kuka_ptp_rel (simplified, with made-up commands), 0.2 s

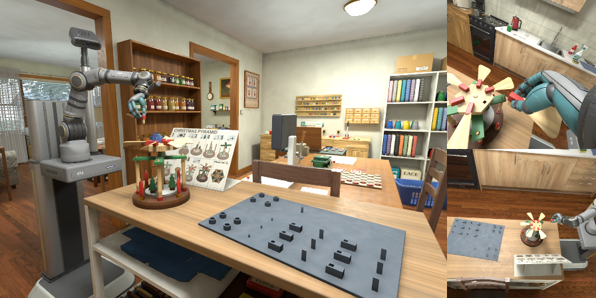R joints -1 17 27 81 -51 86 133, 528 49 1177, 42 -1 -91, -6 -100 -1, 8, tips 13 28 105, 20 49 105, 5 48 105. Torso joints 578. Base. Camera 1328 -605 1190, -51 85 -16, 86 52 0

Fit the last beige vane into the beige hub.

PTP_REL {A1 -0.03, A2 0.69, A3 -0.13, A4 -0.46, A5 -0.28, A6 -0.22, A7 0.02}
GRIP(0.0)
